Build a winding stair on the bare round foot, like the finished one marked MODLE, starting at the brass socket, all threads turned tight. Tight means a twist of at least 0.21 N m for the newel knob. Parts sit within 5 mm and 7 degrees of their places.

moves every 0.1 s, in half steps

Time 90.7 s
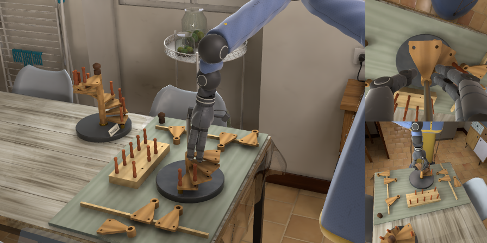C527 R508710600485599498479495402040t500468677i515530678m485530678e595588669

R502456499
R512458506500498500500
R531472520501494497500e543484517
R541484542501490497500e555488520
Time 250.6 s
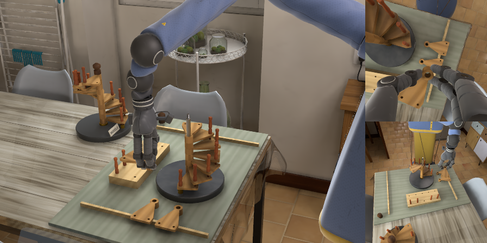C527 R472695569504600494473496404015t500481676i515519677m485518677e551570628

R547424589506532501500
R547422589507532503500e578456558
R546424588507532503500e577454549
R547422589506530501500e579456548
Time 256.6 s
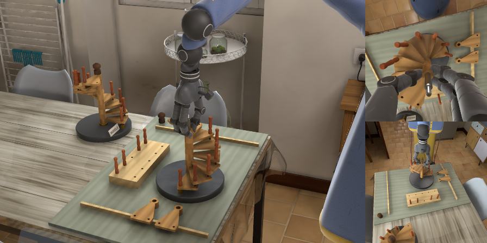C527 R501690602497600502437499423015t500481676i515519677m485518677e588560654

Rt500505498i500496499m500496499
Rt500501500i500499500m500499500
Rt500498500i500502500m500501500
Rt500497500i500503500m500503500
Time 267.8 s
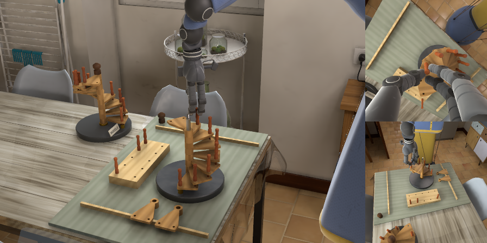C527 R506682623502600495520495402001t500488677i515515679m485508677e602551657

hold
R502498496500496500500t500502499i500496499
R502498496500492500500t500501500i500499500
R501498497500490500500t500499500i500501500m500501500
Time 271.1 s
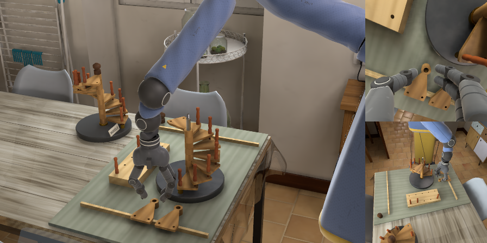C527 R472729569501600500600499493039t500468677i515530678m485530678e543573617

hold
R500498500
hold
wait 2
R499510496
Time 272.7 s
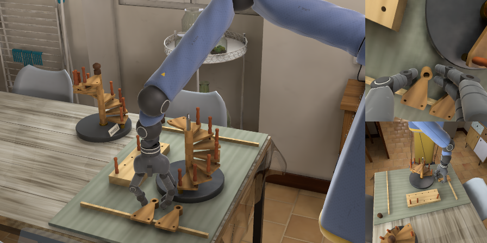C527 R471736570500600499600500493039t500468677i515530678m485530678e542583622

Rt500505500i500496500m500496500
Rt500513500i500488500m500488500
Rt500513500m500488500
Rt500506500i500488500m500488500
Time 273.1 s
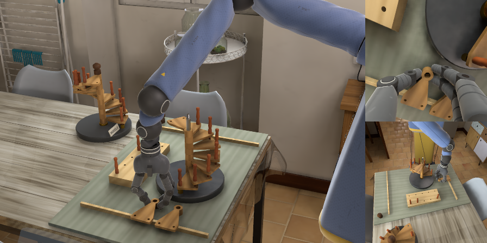C527 R471736570500600499600500493021t500479677i515522678m485522678e542583622

Rt500505500i500495500m500495500
Rt500504498i500499499m500498499
Rt500510496i500497498m500496497
Rt500515494i500492497m500491496
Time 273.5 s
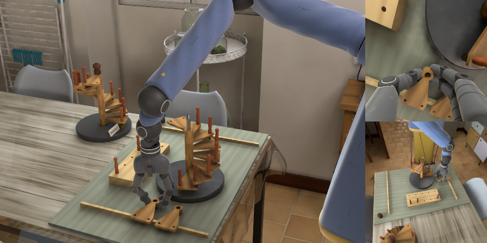C527 R471736570500600499600500493016t500481677i515519678m485520678e542583622

R499496498t500515494i500490496m500489496
R501484497t500511496i500491497m500490497
R502466499501502502500t500508497i500493498m500491497
R504440509500512500500
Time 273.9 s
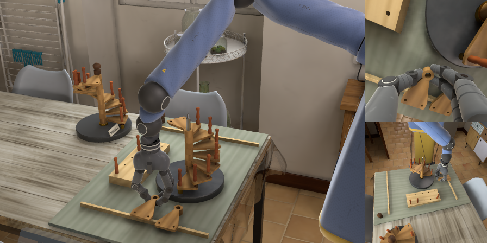C527 R471731570499600499600501491015t500482676i515519678m485520678e543581622

R506418520500524500500t500509497
R509412530500544500500e536458528
R511416534502560499500t500511496i500492497m500490497
R514422534501568497500t500513495i500491497m500489496
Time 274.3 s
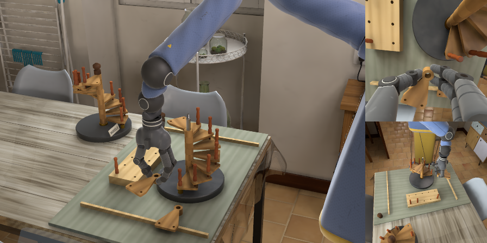C527 R473716576499600500593501463015t500482677i515519678m485520678e551572628

R514424534499570498500i500490497m500488496
R515426536500570500500
R516426537502570499500e539478532
R518426536501570497500e538476527
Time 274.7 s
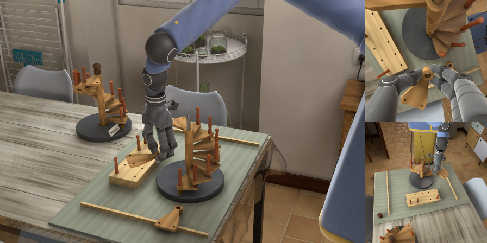C527 R477699585499600500558501419014t500482677i515518678m485519678e561567636

R518426534499570498500e538480527
R520430532499570498500
R521428534502568499500
R522428536502568499500
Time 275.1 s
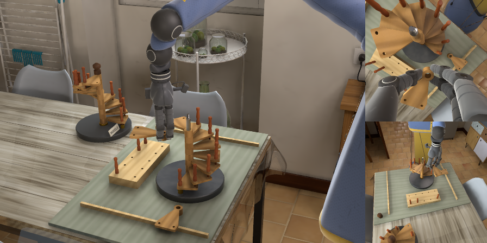C527 R481684593499600500511500401014t500482677i515518678m485519678e570563643

R523424533501568497500e541474521
R523428530499556498500e541450503
R522434529502540499500e541442496
R518446522502524499500e530462498
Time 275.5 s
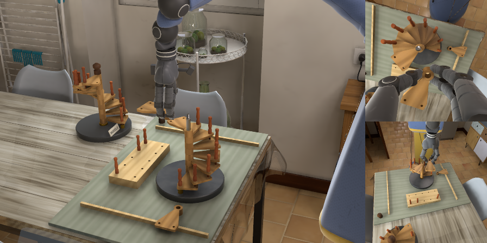C527 R486670599499600500474500403014t500482677i515518678m485519678e580553645

R513462515499512498500t500511496i500492497m500490497e519482504
R508478509499504498500t500509496i500494497m500492497e511494505
R503488505
R502494499t500509497
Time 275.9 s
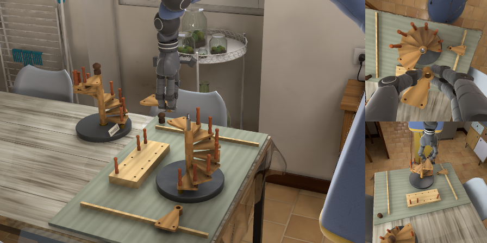C527 R487666602500600499471500404015t500482676i515519677m485519678e583550646

hold
hold
hold
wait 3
R515498497501498502500
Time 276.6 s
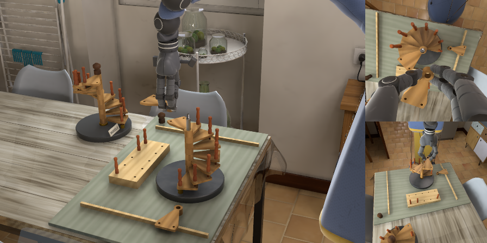C527 R487666602500600500471500404015t500482677i515518677m485519678e583550645

R533498499502498503500
R554498501503496508500
R567500502501494509500
R553510500500494507500
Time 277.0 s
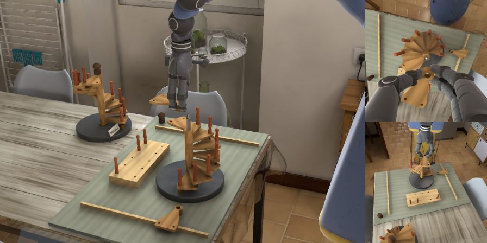C527 R497666602496600501474500403015t500482677i515518677m485519678e593550652

R530522498e521512520
R509530496i500494498
R499528496
R501520497
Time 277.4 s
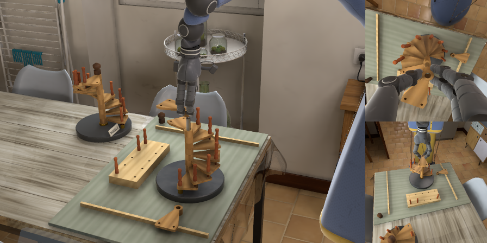C527 R501671602494600501476499403015t500482677i515518677m485519678e595553654

R503514498
R503510498501500502500
R501508497
R501504497
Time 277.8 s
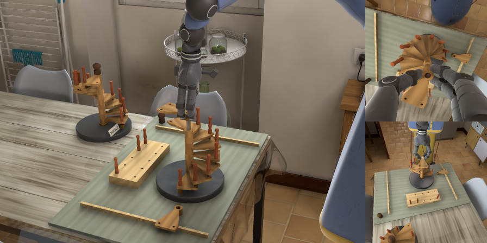C527 R501675602494600501476500403015t500482677i515518677m485519678e594554655

hold
hold
hold
R501508497
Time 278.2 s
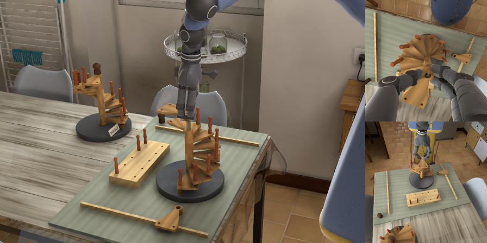C527 R501675602494600501476500403015t500482677i515518677m485519678e594554655

R499522496504500502500
R499532496
R501534497
R502528496
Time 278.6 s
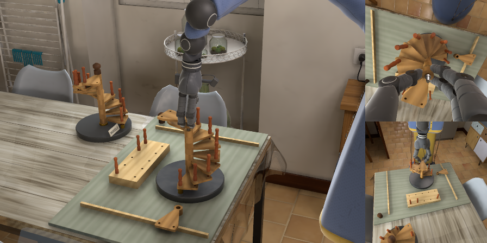C527 R501682602493600503475501403015t500482677i515518677m485519678e592558656

R502520496e496512505
R501508497
hold
hold
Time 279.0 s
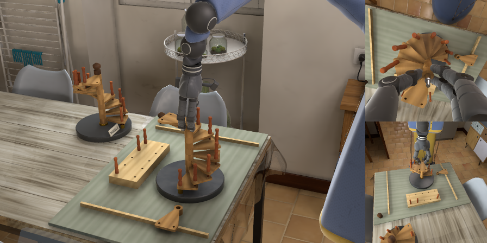C527 R501684602493600503476501403015t500482677i515518677m485519678e591559656

hold
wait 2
Rt500505498i500497499m500496498
Rt500501500i500499500m500499500
Rt500498500i500501500m500501500
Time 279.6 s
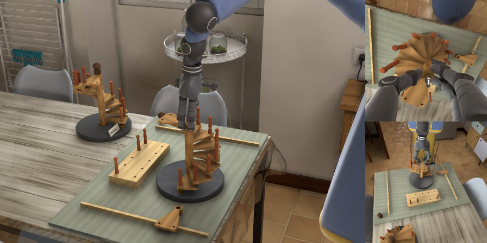C527 R501684602493600503476501403016t500481677i515519677m485520678e591559656

Rt500497500i500503500m500503500
Rt500496500i500504500m500504500
Rt500496500i500504500m500504500
Ri500503500
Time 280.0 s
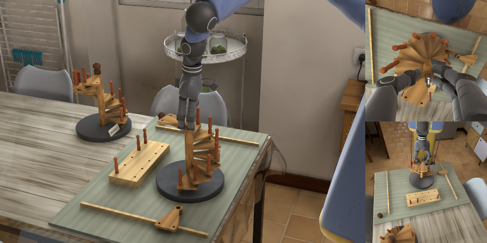C527 R501684602493600503476501403024t500477677i515523677m485524678e591559656

Rt500497500i500501500m500501500
Rm500499500
Rm500499500
R501488497i500500501
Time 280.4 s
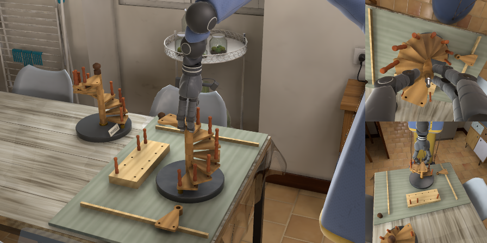C527 R501684602493600503476501403027t500474677i515524677m485524678e591559656

R501474497
R499452496
R497432495
R486420500500496500500e516460484
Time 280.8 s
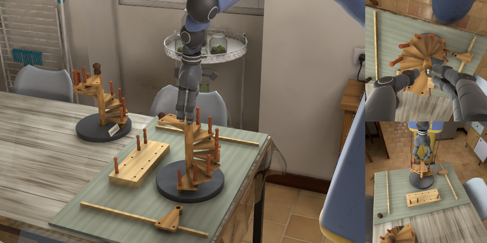C527 R501673602493600503476501403027t500474677i515524678m485524678e594555655

R470420506500492500500e506458477
R449440513499488498500
R426466527499484496500
R409502541499478496500
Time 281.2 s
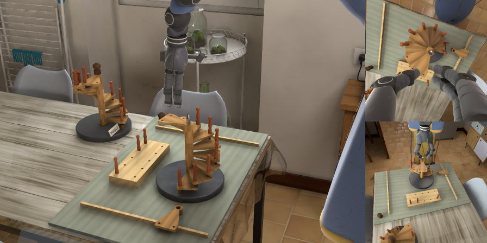C527 R488663607494600501486500401027t500474677i515524678m485524678e591549650

R401536554501472497500e432528472
R402562562501468497500e427540472
R410576567502468499500e427550475
R422590570502468499500e428562479
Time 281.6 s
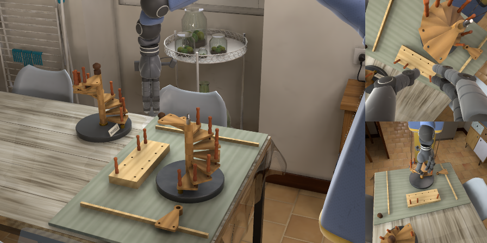C527 R469677621498600499509499400027t500474677i515524678m485524678e576556643

R432596571502468499500e430566480
R438602572504468499500
R445606572504470499500
R457598564503474501500e448596495
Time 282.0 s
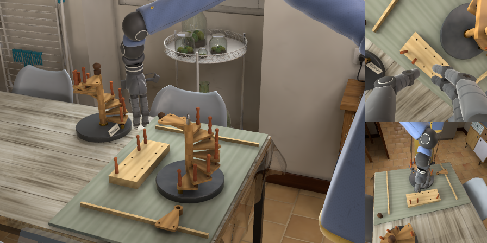C527 R457696635500600499529499404027t500474677i515524678m485524678e561570639

R469582553503482501500e465594505
R479564541e478586510
R488542528504496502500e486562507
R496526515
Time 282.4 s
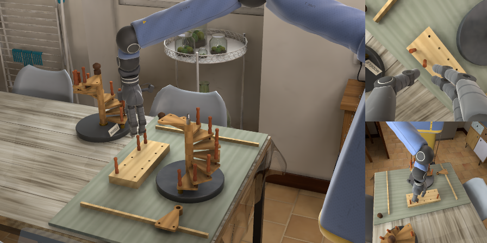C527 R452711645501600500537499407027t500474677i515524678m485524678e556585640

R497514507
R498504501
hold
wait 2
R501498497
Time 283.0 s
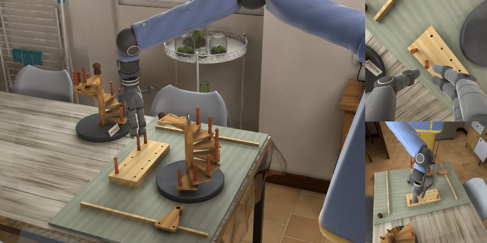C527 R452712646500600500537500407027t500474677i515524678m485524678e556587640

hold
hold
R503512498t500503499i500498499m500499499
R506526498t500507498i500495499m500495499
R504532499t500502499i500498499m500499499
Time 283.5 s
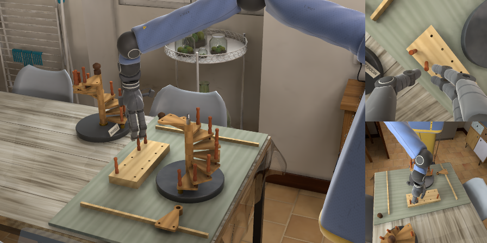C527 R452716646500600500537500407021t500478676i515521678m485522677e556589641

R502528499t500505498i500496499m500496499
R501516497t500500501i500499501m500499501
Rt500503500i500498500m500498500
Rt500507498i500495499m500495499
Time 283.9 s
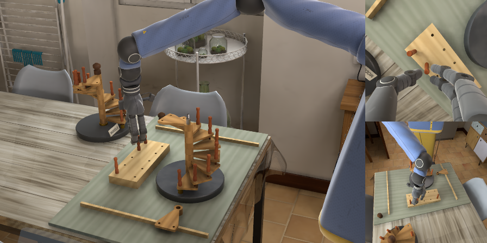C527 R452720646500600500537500407017t500480676i515519678m485520678e555592641

Rt500499500i500501500m500500501
Rt500501501i500498501m500498501
Rt500501502i500497501m500497501
Rm500495500
Rt500504500i500495500m500495500
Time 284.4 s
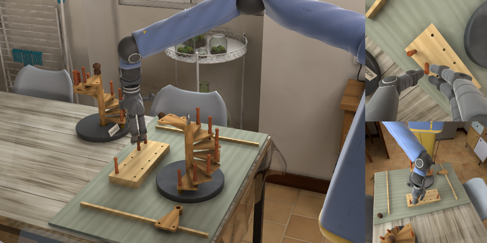C527 R452720646500600500537500407010t500484677i515516678m485516678e555592641

Rt500505500i500495500m500495500
Rt500505500i500495500m500495500
Rt500499500i500500499m500495500
Rt500501500i500497499m500499500
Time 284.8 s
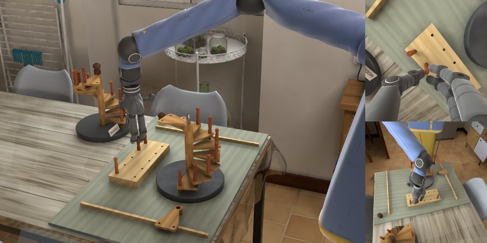C527 R452720646500600500537500407004t500486677i515514679m485510678e555592641

Rt500505498i500495498m500498499
hold
R501494497
R501482497i500494498
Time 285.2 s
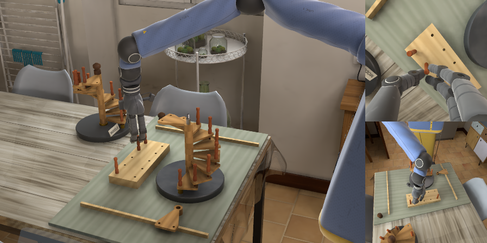C527 R452720646500600500537500407002t500487677i515514679m485509678e555592641

R501468497
R502450496
R508436494500498500500
R523418487500492500500
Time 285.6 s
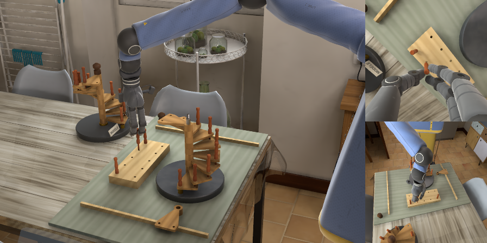C527 R453711646500600500537500407002t500487677i515514679m485509677e557586641

R538402481500486500500e536432509
R555388474499476498500e548416510
R567384466499468498500e557412512
R577388460499464498500e565412514
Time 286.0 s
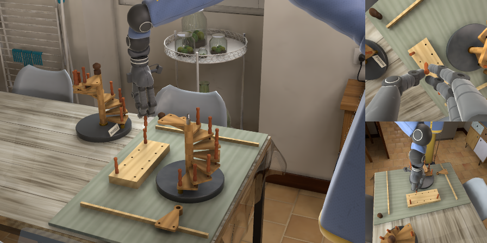C527 R461692642499600500549501413002t500487677i515514679m485509677e569568645

R584394452499462498500
R592408447499462498500
R596420442499464496500
R588444444499472496500
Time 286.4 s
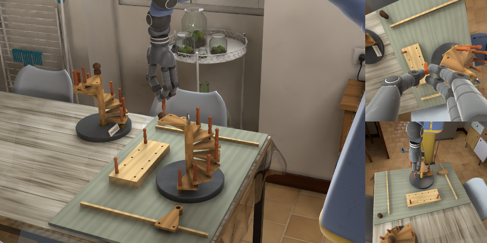C527 R481670630499600501572502431002t500487677i515514679m485509677e586551648

R574468449498482497500e548470510
R554488463498490497500
R536498475
R520502484
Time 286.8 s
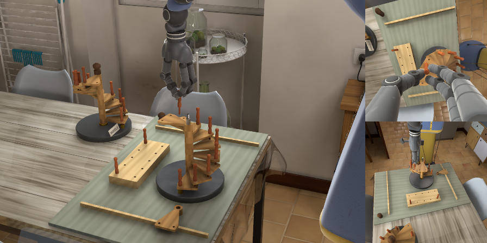C527 R493665622499600500578501438002t500487677i515514679m485509677e595546650

R512502489
hold
hold
hold
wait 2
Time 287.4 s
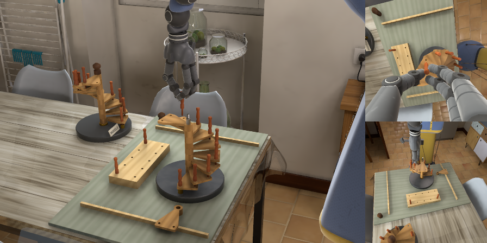C527 R495666621500600500578500438002t500487677i515514679m485509677e596546651

hold
R501500497
R499504498501500494500
R498506501500500493500
R496508501500500493500
